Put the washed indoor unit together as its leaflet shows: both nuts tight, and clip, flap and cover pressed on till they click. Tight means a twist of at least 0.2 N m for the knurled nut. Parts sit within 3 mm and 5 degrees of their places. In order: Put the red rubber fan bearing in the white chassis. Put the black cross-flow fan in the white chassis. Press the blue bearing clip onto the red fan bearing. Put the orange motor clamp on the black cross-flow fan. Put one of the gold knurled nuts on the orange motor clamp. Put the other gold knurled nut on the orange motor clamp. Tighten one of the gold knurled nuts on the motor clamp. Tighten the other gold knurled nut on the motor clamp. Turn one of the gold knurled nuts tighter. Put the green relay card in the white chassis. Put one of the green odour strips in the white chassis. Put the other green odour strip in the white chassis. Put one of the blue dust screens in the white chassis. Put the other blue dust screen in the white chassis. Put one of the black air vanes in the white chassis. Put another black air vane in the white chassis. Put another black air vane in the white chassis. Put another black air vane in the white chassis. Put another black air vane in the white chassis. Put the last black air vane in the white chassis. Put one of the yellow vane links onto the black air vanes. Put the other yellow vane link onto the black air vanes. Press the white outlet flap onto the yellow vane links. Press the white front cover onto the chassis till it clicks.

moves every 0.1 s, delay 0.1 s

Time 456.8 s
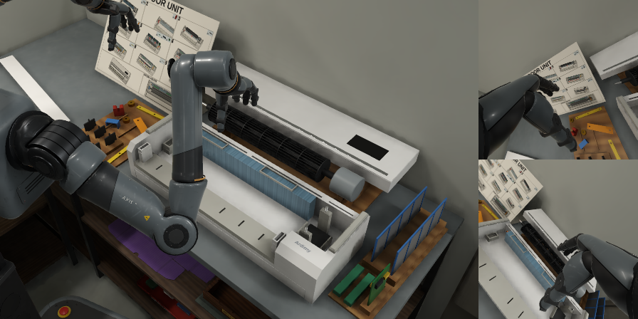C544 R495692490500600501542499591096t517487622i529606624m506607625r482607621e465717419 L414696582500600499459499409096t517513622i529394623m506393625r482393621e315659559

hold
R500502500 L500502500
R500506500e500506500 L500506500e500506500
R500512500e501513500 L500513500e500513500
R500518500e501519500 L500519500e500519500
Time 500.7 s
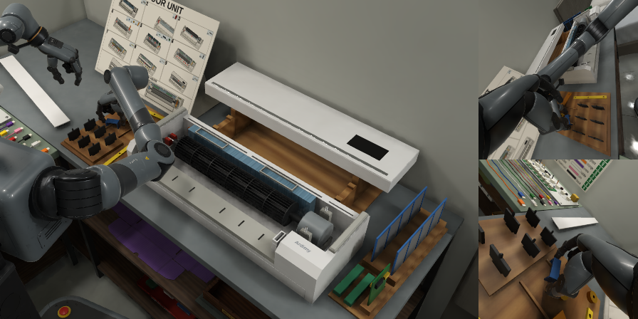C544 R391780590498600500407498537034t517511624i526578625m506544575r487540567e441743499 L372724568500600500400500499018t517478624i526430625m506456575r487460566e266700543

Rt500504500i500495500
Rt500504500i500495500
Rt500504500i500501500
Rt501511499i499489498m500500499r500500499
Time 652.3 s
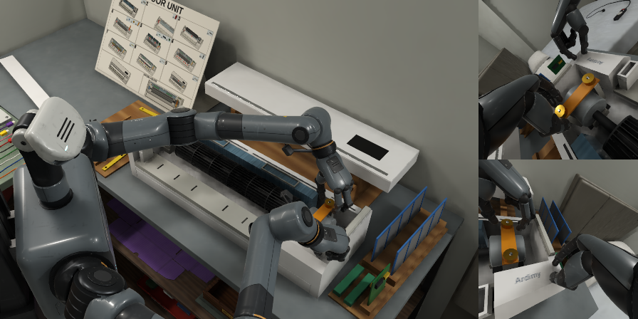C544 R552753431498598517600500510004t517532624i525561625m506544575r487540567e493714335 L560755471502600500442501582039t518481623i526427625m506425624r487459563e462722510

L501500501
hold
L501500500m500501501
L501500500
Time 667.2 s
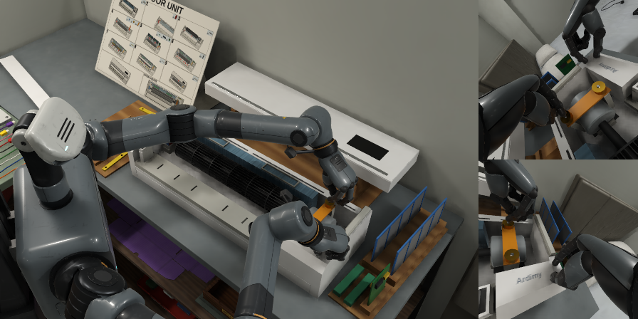C544 R552753432498598518600500510004t516532624i525561625m506544575r487540567e494714336 L562752470502600500432502573000t510450618i523465617m506446627r486458557e462719511

Rt501501500 L502499499i500504498
L502502498t511477487i500501499m500522485r500499498
R501507498t501501499 Lt511484492i500498501m500518489
Lt510491496i500495503m500515492r500499498
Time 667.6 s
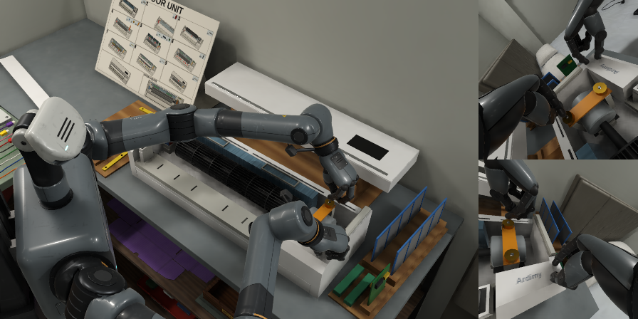C544 R552752431498598518600500510004t517532624i525561625m506544575r487540567e494714336 L563751470502600500432501573000t509450618i523464617m506445627r486457556e462718510

R501507499 Lt509498499i501493504m500511495r500499498
R501501500t500501500 Lt507506501i501490504m500507497r500499498 B500500500
Rt500501500 Lt506510503i501489505m500504499r500499500
Rt500499501 Li501489505r500501503
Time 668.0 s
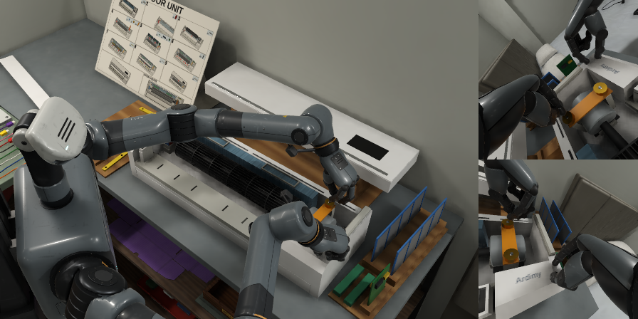C544 R552753431498598517600501510003t517533623i525561625m506544575r487540567e494714336 L563751470502600500432501573000t512453618i523461619m506445627r486457554e463718510

Lr500501504
Lt504508502m500503498r500502505
Rt499498500 L499500499t503508502i501489505
L493498493500498500500t502512503i501484506m500498499r500501503
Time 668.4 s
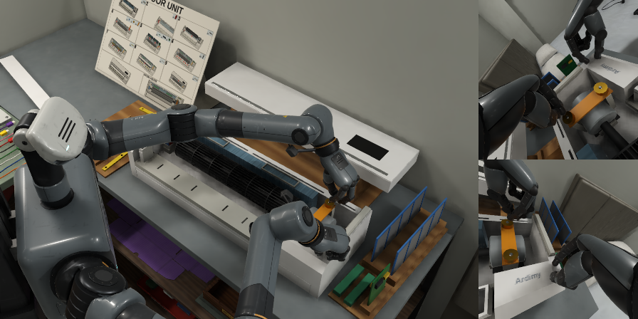C544 R552753431498598517600500510003t517533623i525561625m506544575r487540567e494714336 L563751470502600500432501573000t512454618i523461619m506446627r487458559e463718510

L485496485500495500500t500520504i502474507m500488501r500501505
Rt499498500 L476497476500492500500t502527503i503469506m500483499r500501506
Rt499498501 L471501472500490500500t502521502i502477502m500483499r500501505
Rt499497501 L472502472500490500500t502510501m500490499r500500503
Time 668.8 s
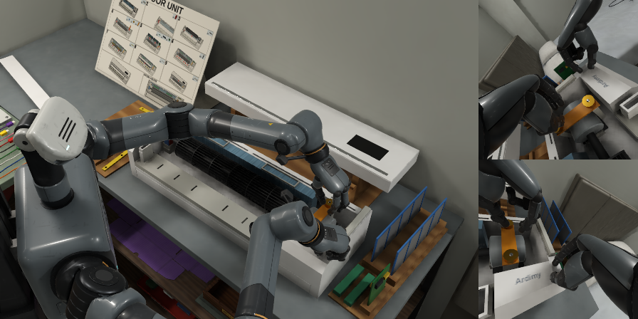C544 R552753431498598517600500510003t517533623i525561625m506544575r487540567e494714336 L555750462502600501426501567025t513475621i525434626m506433626r487460564e459721515

L476501476500492500500t502503501m500496499
L485501485500495500500i500499499
L494501494t501499501
Lt501499501m500501500
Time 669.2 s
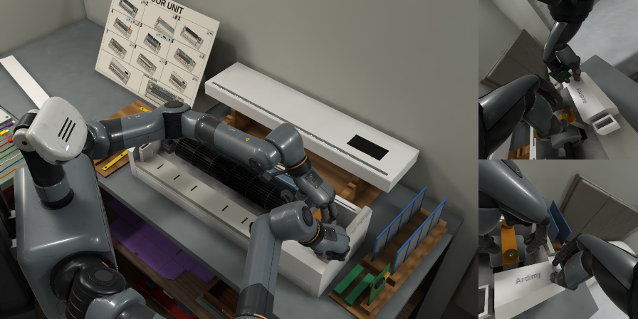C544 R552753431498598517600500510004t517532623i525561625m506544575r487540567e494714336 L546750454503600501419502559037t515481622i526427625m506426625r487460566e456724520

Rt499497501 L500501500499500501500
hold
Rt500497501
Rt500496500 Lt501499501
hold
Lm500500499
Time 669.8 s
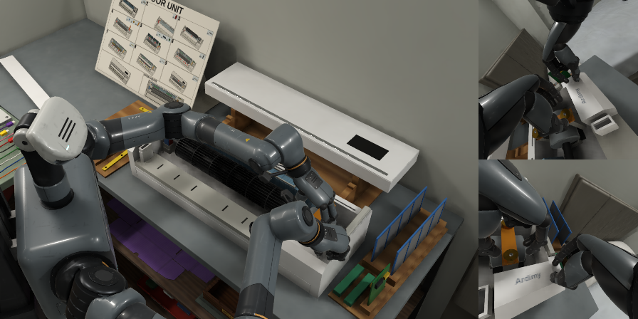C544 R552752431498598517600500510004t517532624i525561625m506544575r487540567e494714336 L546750453502600500419502558036t516480623i526427625m506427625r487460566e456724520

hold
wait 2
L500499500
Rt499498501 L499499500
hold
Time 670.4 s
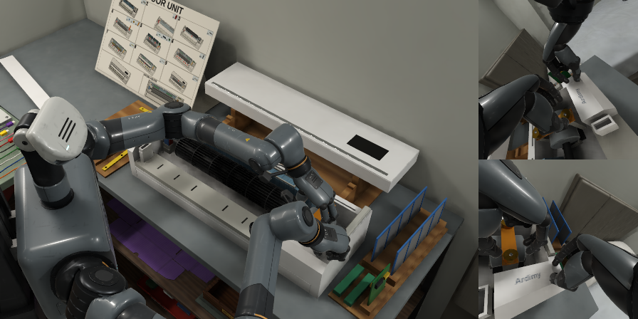C544 R552753431498598517600500510005t517531623i525561625m506544575r487540567e494714336 L546750453502600500419502558035t517479624i526427625m506427624r487460566e456724520

hold
L500500500
hold
Rt500498501 L499501500
R500503500 L498504501500502500500
R500504500 L497507501500503500500
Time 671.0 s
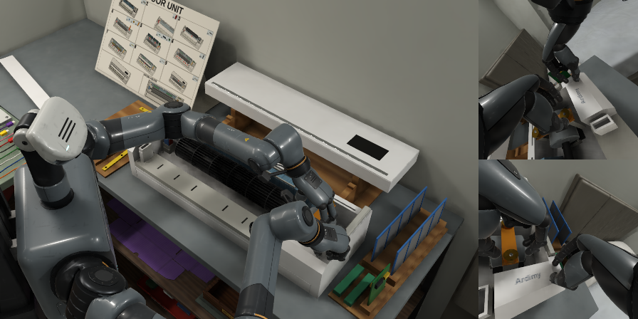C544 R552752431498598517600500510005t517531624i525561625m506544575r487540567e494714336 L545750454502600500419502559035t517479624i526427625m506427624r487460566e456724520

R500505500 L499509500
R500506500 L500509500
R500507500t500498500 L501508500
L501506500
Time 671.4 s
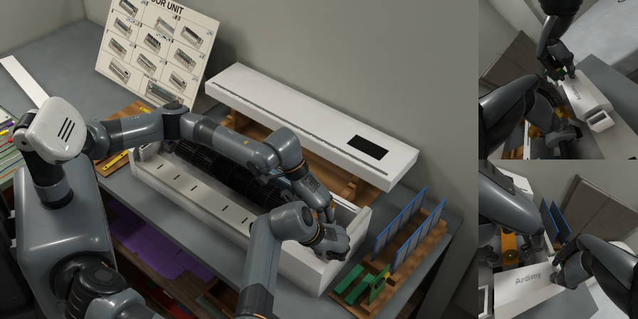C544 R552752431498598518600500510005t517531624i525561625m506544575r487540567e494714336 L545754454503600500420502561035t517479624i526427625m506427624r487460566e455726521

R500508500
hold
Rt499499500
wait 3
L502501500
hold
Rt500498501 L502501500
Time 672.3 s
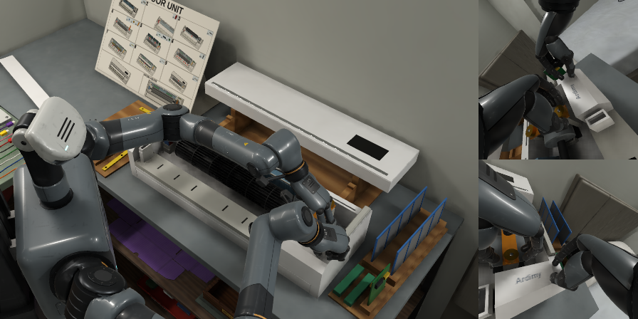C544 R552753431498598517600500510005t517531623i525561625m506544575r487540567e494714336 L545755454503600500420502561035t517479624i526427625m506427624r487460566e455727521

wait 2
Lt500497500i500502500m500502500
Lt500495500i500505500m500504500
Lt500495500m500504500
Lt500495500i500505500m500504500
Lt500495500i500505500m500504500
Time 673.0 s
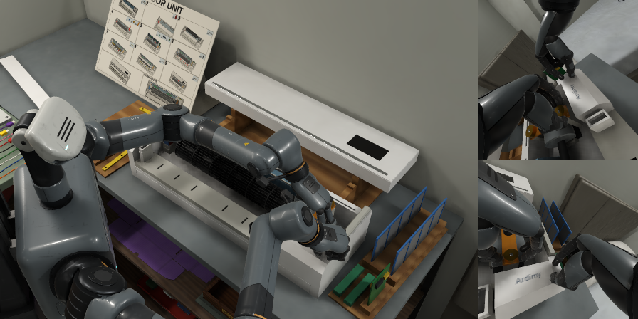C544 R552753431498598517600500510005t517531624i525561625m506544575r487540567e494714336 L545755454503600500420502561027t517475624i526431625m506431624r487460566e455727520

Lt500501500i500505500m500504500
Li500505500m500504500
Li500505500m500504500
Li500500499m500504501
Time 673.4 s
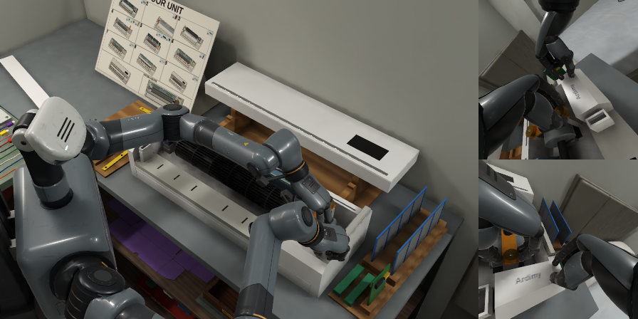C544 R552753431498598517600500510004t517532624i525561625m506544575r487540567e494714336 L545755454503600500420502561022t517474624i525436625m506435624r487460566e455727521

Lt500493499i500503499m500502500
Lt502478494i499510497m500508496r500500498
Lt503467488i499517495m500513493r500500497
L501501501500501500500t503468487i499516494m500514493
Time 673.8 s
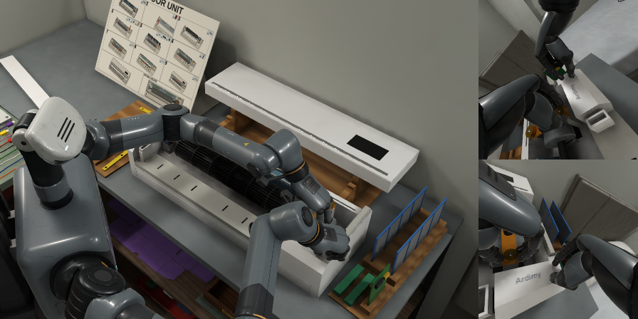C544 R552753431498598517600500510004t517532624i525561625m506544575r487540567e494714336 L545755453502600500420502561018t517472624i525439625m506437624r487460565e455727520

L502501501500509500500t503468488i499517494m500515493r500500497
L502500501500518500500t504465485i498519493m500518492r500500497
L501500501501525500500t504461481i498521491m500519490
L501501501501530500500t505457478i498523490m500521489r500500497
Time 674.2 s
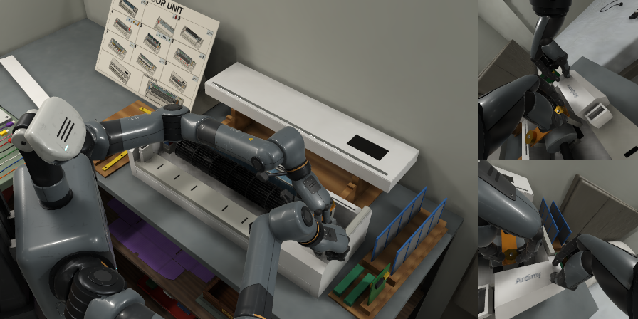C544 R552753431498598518600500510004t517532624i525561625m506544575r487540567e494714336 L544755454503600500433502574016t517471623i525440625m506438624r487460562e455726520

L501500501500530500500
L502500501500529500500t506458479r500499497
L502500500500525500500
L502500500500520500500
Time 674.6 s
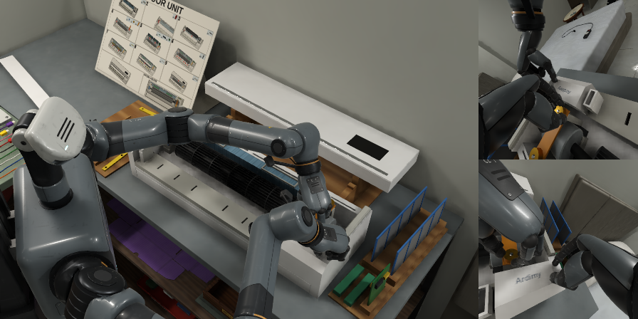C544 R552753431498598517600500510004t517532624i525561625m506544575r487540567e494714336 L544755454503600499471502596015t517471623i525440624m506437624r487459558e459724514

L502500500500512500500t506458478r500499499
hold
hold
Lt504465485i499518493m500518492r500499499
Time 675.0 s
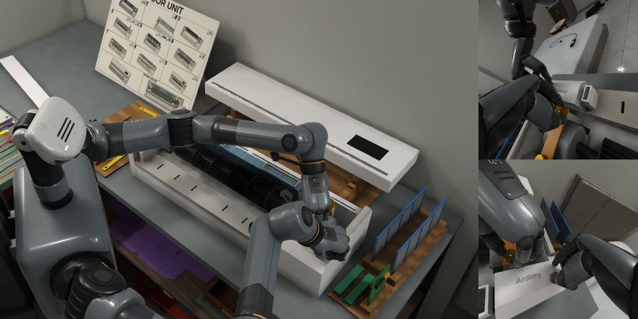C544 R552753431498598517600500510004t517532624i525561625m506544575r487540567e494714336 L544755454503600499485502599015t517471623i525440625m506437625r486457557e462723510

Lt501486496i499507497m500507497r500500499
Lt500501500i500499500m500499500r500501500
Lt500501500r500501501
Lt500501500i500499500m500498500
Lt500501500i500498500m500498500
Lt500503500i501494500m500495500r500500501
Lt500507500i501488500m500491500r500501505
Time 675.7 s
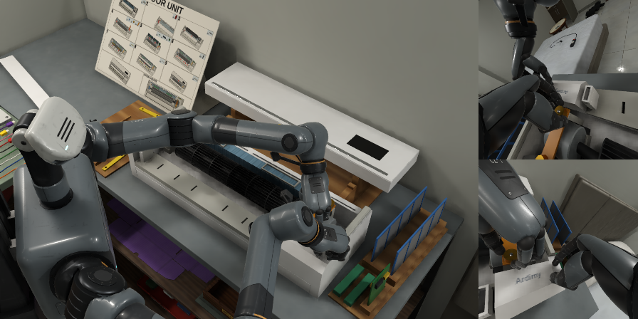C544 R552753431498598517600500510004t517532624i525561625m506544575r487540567e494714336 L544755454503600499485502599022t517475624i525437625m506434625r487458557e462723510

Li501490500m500494500r500501505
L501501500500500501500t500503500i501492500r500501506
Li501493501r500500505
Lt500499500i501493501r500500504
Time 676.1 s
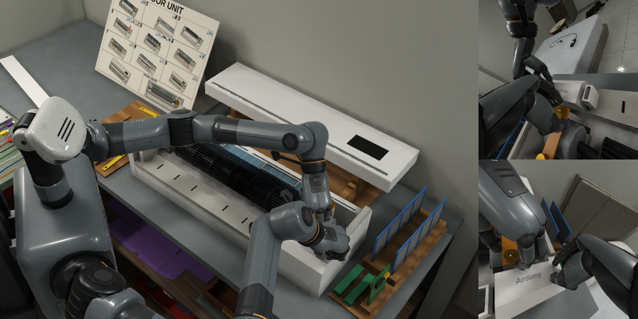C544 R552753431498598517600500510005t516531624i525561625m506544575r487540567e494714336 L545754454502600499485502599035t517480624i526431624m506428625r487460564e462722510

Rt501498500 Li501493501r500500502
Li501492501
hold
L501501499i501492501
Li501494501
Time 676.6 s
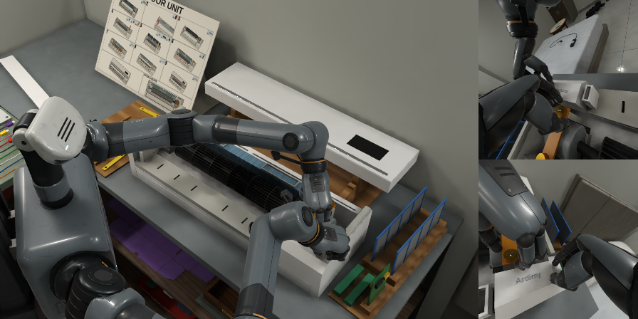C544 R552753431498598517600500510005t517531623i525561625m506544575r487540567e494714336 L544754454502600499485502599036t517479624i526427624m506428625r487460566e462722509

L502500500
Rt500498501 Li500499500
L502500500i500503500
L502499501500498500500i500505500
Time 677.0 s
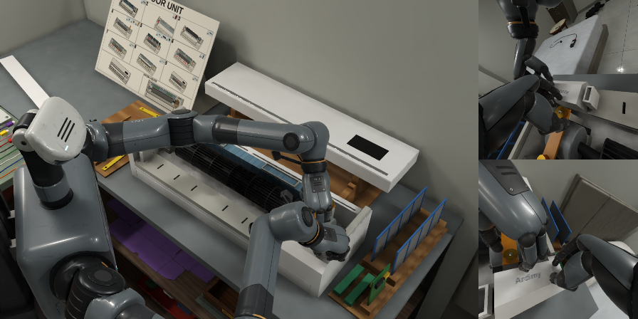C544 R552753431498598517600500510005t517531623i525561625m506544575r487540567e494714336 L545754454502600499485502599038t517479624i526422625m506428625r487460566e462722509

L502500501500481500500e490502518
L502501501500461500500
Rt499498501 L501501501500451500500
L501501500499452500500
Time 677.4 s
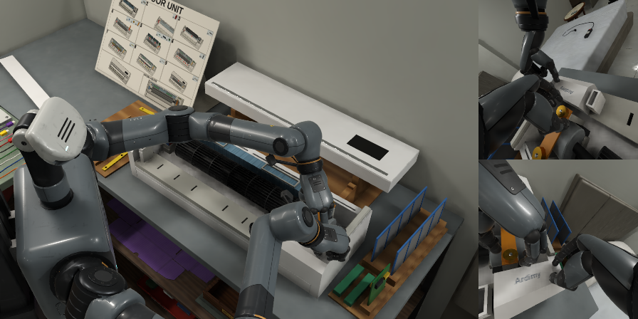C544 R552753431498598518600500510005t517531623i525561625m506544575r487540567e494714336 L545754454502600500457501590036t517479624i526426625m506428625r487460566e459723516

Rt500498501 L501503498499469499500
L501505499
L501505500500498500500
hold
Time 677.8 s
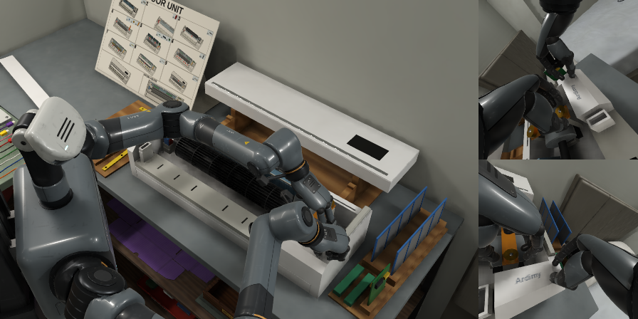C544 R552752431498598518600500510004t517532624i525561625m506544575r487540567e494714336 L545754454503600501421502561036t517479624i526427625m506428625r487460566e455724521

hold
L502500500
Lt500497500i500505500m500503500
Lt500494500i499507500m500505500
L501501501i499508500m500505500
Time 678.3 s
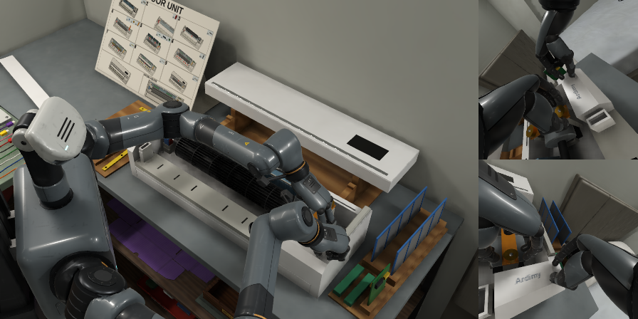C544 R552752431498598517600500510005t517531624i525561625m506544575r487540567e494714336 L545755454502600501420502561035t517479624i526428625m506428625r487460566e455725521

Lt500495500i499508500m500505500
Lt500495500i499508499m500505500
Lt500498500i499508499m500505500
Rt499498500 Lt500501500i500503499m500506500
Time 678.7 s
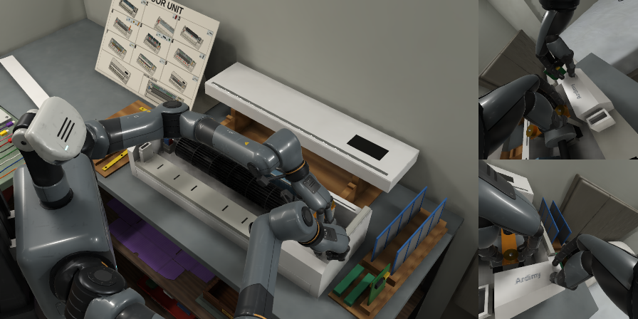C544 R552752431498598517600500510005t517531624i525561625m506544575r487540567e494714336 L545755454502600500420502561021t517473624i525436626m506435625r487460566e455725521

Li500502499m500506500
Lt501491498i499507498m500503499
R500507500 Lt503473491i499515495m500509495r500500498
Lt505459481i498523491m500517490r500500497
Lt505462483i498522491m500516491
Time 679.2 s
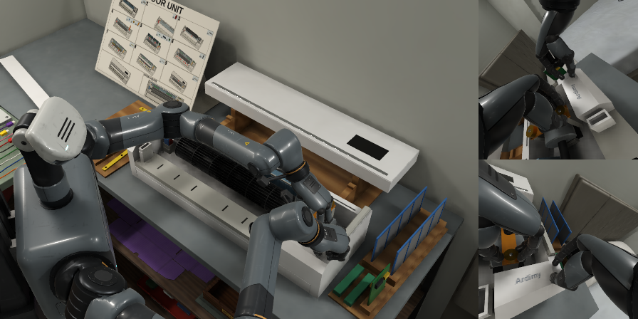C544 R552753431498598518600500510005t517531623i525561625m506544575r487540567e494714336 L545755454502600501420502561017t517472624i525438625m506439625r487460566e455725521

L501500500500501500500t504467487i498520492m500514493r500500497
L501500500500509500500t504468487r500500497
L501500500500518500500
Rt500498501 L501500500500525500500r500500497
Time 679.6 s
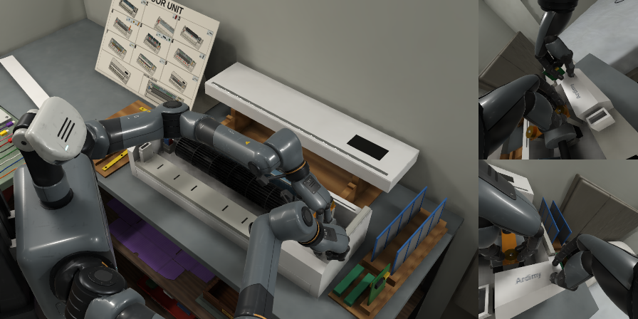C544 R552753431498598518600500510005t517531623i525561625m506544575r487540567e494714336 L545755454503600500424502565016t516471623i525438625m506439624r487459562e455725521

L501500500500530500500t505463484i498522491m500516492
L500500500500530500500t506460481i498524490m500518491r500499497
L500500500500528500500t506456477i498526488m500519489
L500500500500525500500t505461482i498523490m500517491r500499498
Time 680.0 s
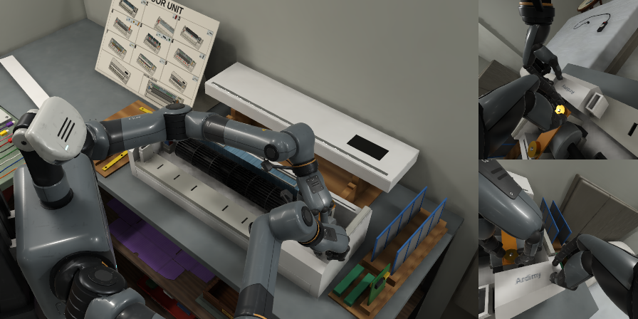C544 R552753431498598517600500510005t517531624i525561625m506544575r487540567e494714336 L545755454503600499457502590016t517471623i525438625m506439624r487459559e458724517

L500500499500520500500t504468487i498520492m500514493r500499498
L500500499501512500500t505464484i498522491m500516492
Lt505460481i498524490m500518491r500499499
Lt506456477i498526488m500520489
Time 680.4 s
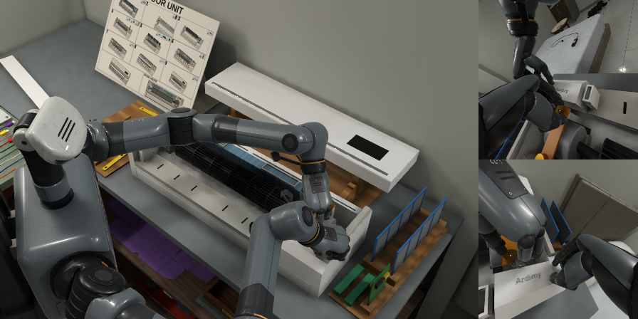C544 R552753431498598517600500510005t517531624i525561625m506544575r487540567e494714336 L545755454503600498485502599016t517471623i525438625m506439624r487458556e462722510

hold
Rt500499500 Lt505464484i498521491m500516491
Lt502485496i499508497m500507497
Lt500501500i500499500m500499500
Lt500501500i500499500
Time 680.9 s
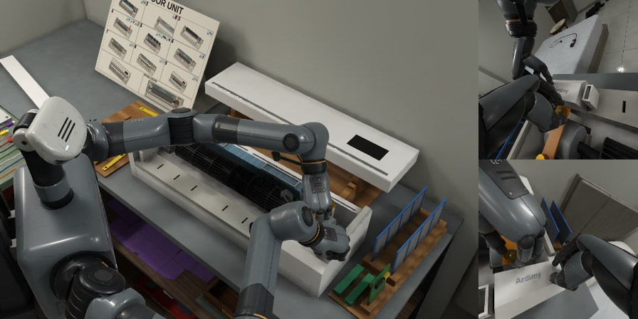C544 R552753431498598517600500510005t517531623i525561625m506544575r487540567e494714336 L545755454503600499485502599017t516472624i525438625m506439624r486457556e462722510

Lt500501500i500498500m500498500
Lt500501500i500498500m500498500
Lt501503500i501494500m500495500r500501501
Rt500499501 Lt501508500i501491500m500490500r500501505
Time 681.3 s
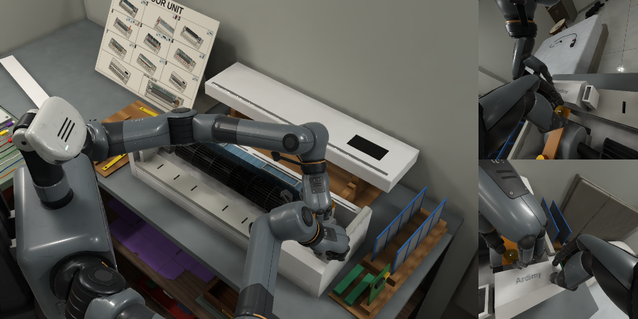C544 R552753431498598517600500510005t517531623i525561625m506544575r487540567e494714336 L545755454503600499485502599023t516475624i525436625m506436625r486457556e462721510

Lt501506500i501491500m500492500r500503506
Lt500503500i501491500r500502507
Lt500499500i501492500r500501506
Li501492500
